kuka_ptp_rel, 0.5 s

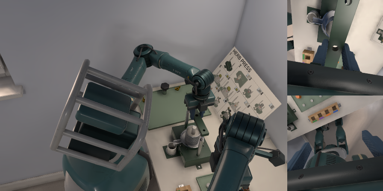R joints 157 31 -112 93 -34 104 -122, 327 -132 512, 0 0 -100, 0 -100 0, 110. L joints 97 70 -84 120 -82 99 -29, 378 296 240, 1 -1 -100, 98 19 1, 30. Torso joints 406. Base. Camera 121 -436 1151, 3 69 -73, 100 -6 -1

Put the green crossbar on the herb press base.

L: PTP_REL {A1 -2.67, A2 0.36, A3 -1.22, A4 0.65, A5 -2.64, A6 -2.79, A7 -0.12}
L: GRIP(17.8)
